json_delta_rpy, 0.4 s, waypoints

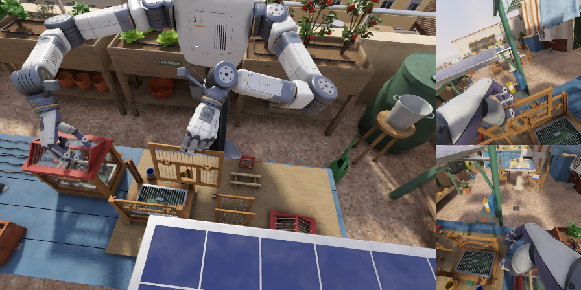R 628 -317 369, -3 56 -83, 98 -15 -14, 29, tips 15 25 125, 24 69 126, 6 69 125, -10 40 66, -21 39 59. L 603 10 419, 29 -32 -90, -96 -3 -29, 1, tips 15 -37 123, 24 -53 125, 5 -53 125, -10 -43 56, -22 -42 51. Base. Camera 939 132 923, -59 -6 -81, -14 99 3

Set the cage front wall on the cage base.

{"right": {"position": {"x": -0.1, "y": -0.1, "z": -0.2}, "thumb": {"thumb_x": 0.1, "thumb_y": -0.1, "thumb_z": 0.0}, "index": {"index_x": 0.4, "index_y": -0.4, "index_z": -0.7}, "middle": {"middle_x": 0.0, "middle_y": 0.4, "middle_z": 0.0}, "ring": {"ring_x": 0.0, "ring_y": 0.0, "ring_z": -0.2}, "little": {"little_x": 0.2, "little_y": 0.0, "little_z": -0.1}}, "left": {"position": {"x": -104.2, "y": -132.5, "z": -16.3}, "rotation": {"roll": 1.2, "pitch": -12.3, "yaw": -0.2}, "grip": 0.00, "thumb": {"thumb_x": 2.0, "thumb_y": -13.9, "thumb_z": -4.9}, "index": {"index_x": -1.6, "index_y": 6.7, "index_z": -3.0}, "middle": {"middle_x": 0.0, "middle_y": 7.5, "middle_z": -4.2}, "ring": {"ring_x": -0.2, "ring_y": -0.3, "ring_z": -0.3}, "little": {"little_x": 0.5, "little_y": 0.5, "little_z": 0.3}}, "base": {"forward": 0.0, "left": 0.2, "turn_left": 0.0}}
